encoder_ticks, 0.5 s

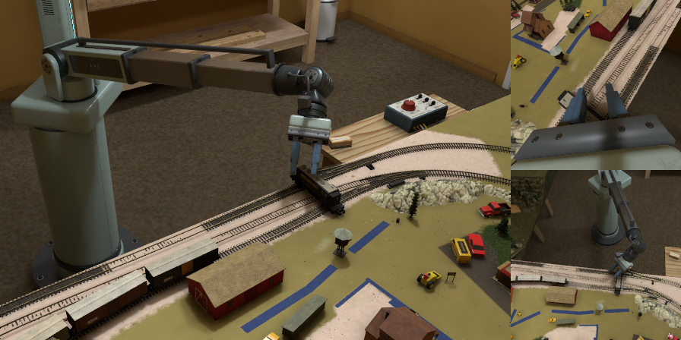R joints 28 103 248 248 -45 -79 -117, 903 -624 1085, -2 -77 -63, -100 3 -1, 36. Camera 929 -1699 1821, -10 81 -57, 99 16 4
2366,3219,248,248,1538,1151,722,36

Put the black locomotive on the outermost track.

2379,3226,233,233,1642,1286,543,39
